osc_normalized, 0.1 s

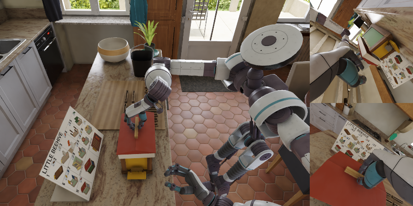R 699 61 1206, 1 0 -100, 99 -12 1, 10, tips 22 40 153, 30 71 155, 6 72 154. L 576 343 1152, 96 -13 24, 15 99 -7, 26, tips 21 -35 153, 29 -81 154, 6 -81 155. Base. Camera 712 767 1986, -12 -74 -66, -99 14 2

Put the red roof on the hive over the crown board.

[0.001, -0.002, -0.012, -0.006, -0.009, 0.000, 1.00, 0.000, 0.000, 0.000, 0.000, 0.000, 0.000, 0.000, 0.000, 0.000, 0.000, 0.000, 0.000, 0.000, 0.000, 0.000, 0.56, 0.000, 0.000, 0.000, 0.000, 0.000, 0.000, 0.000, 0.000, 0.000, 0.000, 0.000, 0.000]
